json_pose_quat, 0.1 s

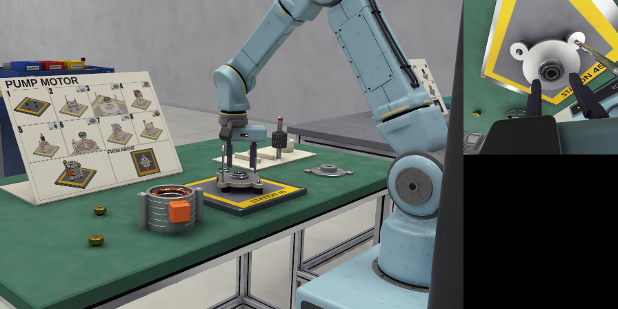R 532 1 79, 1 0 -100, -69 -72 0, 41. Camera -304 899 382, 66 -71 -23, -73 -69 2
{"arm": {"position": [0.532, 0.001, 0.079], "rotation": [0.001, -0.927, 0.374, -0.003], "gripper": 0.041}}

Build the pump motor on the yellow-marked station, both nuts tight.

{"arm": {"position": [0.533, 0.004, 0.126], "rotation": [0.001, -0.926, 0.378, -0.003]}}
